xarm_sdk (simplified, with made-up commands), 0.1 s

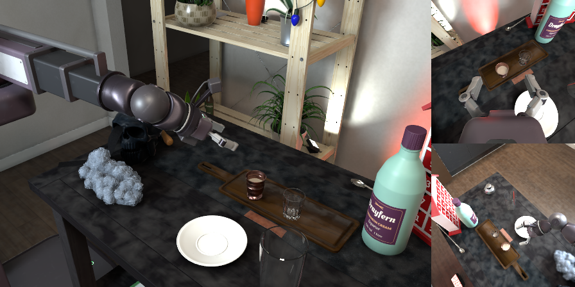R 258 -728 1117, 74 -40 -54, -48 -87 -1, 70. Camera -317 -1201 1552, 64 57 -52, 67 -75 0
arm.set_servo_cartesian([257.9, -728.4, 1117.1, -179.5, -57.0, -29.4])
arm.set_gripper_position(848)

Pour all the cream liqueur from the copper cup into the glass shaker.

arm.set_servo_cartesian([258.4, -729.2, 1092.0, -179.4, -58.1, -29.4])
